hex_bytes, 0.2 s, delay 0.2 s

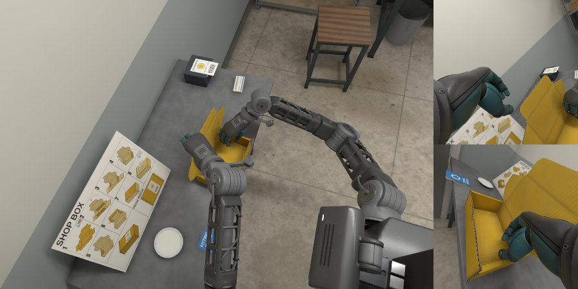R -22 1106 563, -13 99 -6, -88 -14 -45, 22, tips 15 28 124, 21 65 125, 4 65 125, -13 66 122. L -122 822 400, -26 90 36, 51 44 -74, 22, tips 15 -28 124, 21 -65 125, 4 -65 125, -12 -65 121. Base. Camera 1973, -7 89 45, 100 8 0

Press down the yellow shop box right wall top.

7E17EE7B68028037E8C3E800800800800800800800800800800800800800800800800800800C5B800800800800800800800800800800800800800800800
